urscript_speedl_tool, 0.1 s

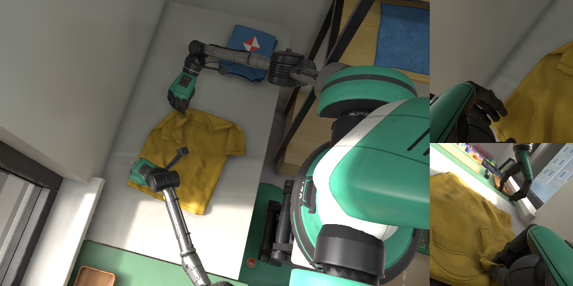R -115 1160 536, -16 94 -31, -43 -35 -83, 0, tips 19 42 124, 22 57 127, 4 46 125, -13 47 122, -28 49 109. L -206 1113 281, 2 100 -2, 82 -3 -57, 33, tips 15 -23 124, 21 -71 125, 4 -71 125, -13 -71 122, -27 -73 109. Base. Camera 1199, 0 94 33, 100 0 0

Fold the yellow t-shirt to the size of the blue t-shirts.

speedl(in_tool([0.000, 0.000, 0.000, 0.00, 0.00, 0.00]), a=5) # right
rq_move(255) # right
set_thumb([0.000, 0.000, 0.000]) # right
set_index([0.000, 0.000, 0.000]) # right
set_middle([0.000, 0.000, 0.000]) # right
set_ring([0.000, 0.000, 0.000]) # right
set_little([0.000, 0.000, 0.000]) # right
speedl(in_tool([-0.072, -0.087, 0.051, 0.02, 0.03, -0.41]), a=5) # left
rq_move(167) # left
set_thumb([0.000, 0.000, 0.000]) # left
set_index([0.000, 0.000, 0.000]) # left
set_middle([0.000, 0.000, 0.000]) # left
set_ring([0.000, 0.000, 0.000]) # left
set_little([0.000, 0.000, 0.000]) # left
set_base([0.000, 0.000, 0.00])
